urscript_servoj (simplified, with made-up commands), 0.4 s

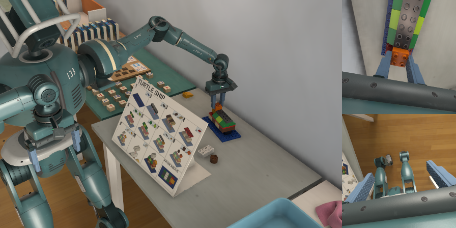R joints 116 41 -87 121 -62 97 -98, 330 -124 1112, 0 0 -100, 0 -100 0, 110. L joints 61 105 -92 75 -74 63 -54, 212 700 856, 1 0 -100, -34 -94 0, 30. Torso joints 389. Base. Camera 1105 -446 1795, -59 57 -57, 69 73 1
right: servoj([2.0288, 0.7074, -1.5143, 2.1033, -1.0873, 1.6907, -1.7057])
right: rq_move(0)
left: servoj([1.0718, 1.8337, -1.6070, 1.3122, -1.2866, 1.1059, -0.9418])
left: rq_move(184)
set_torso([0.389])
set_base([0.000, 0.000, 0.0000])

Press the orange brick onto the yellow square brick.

right: servoj([2.0288, 0.7030, -1.5150, 2.1006, -1.0875, 1.6908, -1.7043])
left: servoj([1.0660, 1.8185, -1.6263, 1.2995, -1.2749, 1.0837, -0.9469])
left: rq_move(215)
